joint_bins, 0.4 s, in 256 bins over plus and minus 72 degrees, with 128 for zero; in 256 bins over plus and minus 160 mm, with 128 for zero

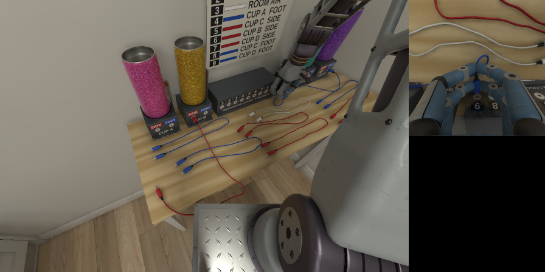R joints 15 33 103 1 43 -132, 841 -143 48, 2 1 -100, -44 90 0, 0, tips 19 -7 144, 18 5 143, -18 10 145, -18 -12 145. Torso joints 353. Base. Head 0 55. Camera 304 190 493, 58 0 -82, 0 -100 0

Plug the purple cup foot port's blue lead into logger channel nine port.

127 129 126 128 129 129 0 128 128 128 128 128 128 128 128 128 128 128 128 128 128 128 128 128 128
